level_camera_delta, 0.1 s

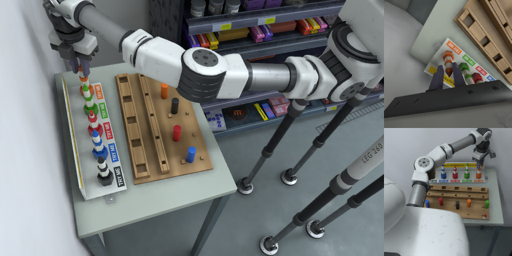R -243 663 630, 1 100 -1, 95 -1 -32, 22. Base. Camera 776, 9 82 56, 99 -11 0

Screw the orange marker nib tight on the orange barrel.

R500500500499448501500
